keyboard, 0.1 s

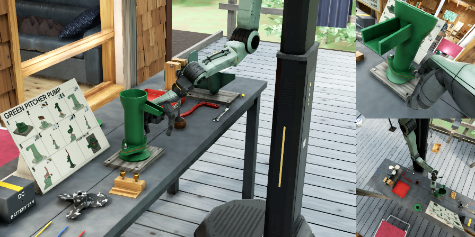R -71 886 2015, -6 97 -23, -96 0 27, 42, tips 18 12 147, 20 94 149, 8 53 89, -13 48 79. Base. Camera 1761, 0 38 92, 100 -1 0

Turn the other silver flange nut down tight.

> a11 w3 z3 index 0 2 0
